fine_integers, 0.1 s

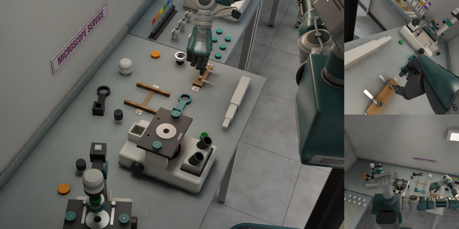R 348 -390 69, -1 7 -100, 5 100 7, 13, tips 15 27 124, 16 66 125, 6 43 75, -10 40 66, -21 39 60. Base. Camera 385 862 1186, 3 -68 -73, -99 -9 5
34824,-39009,6925,-765,-31311,-1051,1305,1487,2663,12436,1552,6600,12526,641,4335,7456,-976,4035,6609,-2071,3882,5977,0,0,0

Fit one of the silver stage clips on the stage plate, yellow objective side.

35067,-39375,5862,-764,-31317,-1052,1323,1498,2640,12439,1536,6639,12531,559,4318,7434,-982,4029,6538,-2040,3884,5984,14,1,-2
